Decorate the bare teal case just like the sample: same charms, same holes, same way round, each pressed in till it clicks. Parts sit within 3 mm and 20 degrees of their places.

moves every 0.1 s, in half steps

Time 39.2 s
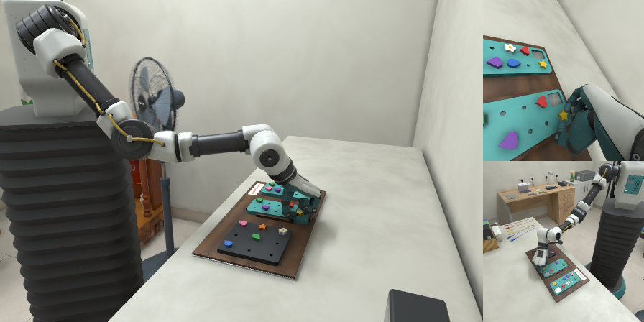C520 R535608443499600500594501534009t517530607i518564608m507544567r490541560l479540554e435556444

hold
Rt500498500m500500501r500500501l500500501
Ri500501500m500499504r500500502l500500502
Rm500499505r500498503l500500503
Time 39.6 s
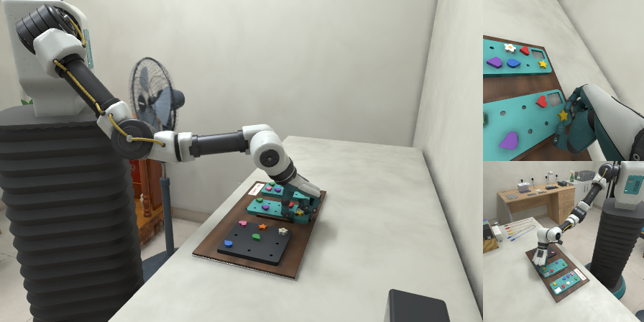C520 R535608443499600500594501534015t517526607i517567608m507544568r490541561l479540555e435556444

R498494503t500500499m499500505r500498503
R498490503r500499503
R498482503m500500502l500500502
R497476501m500500501
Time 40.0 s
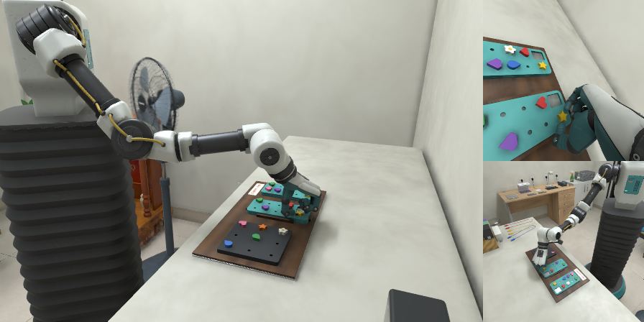C520 R535607443499600500594501534014t518526606i517568608m506544573r490540564l479540558e435556444

R497470498501506498500t500498500i500502500r500501502
R492468494501514498500l500499501
R487470486500530500500t499499500
R480478476499550502500
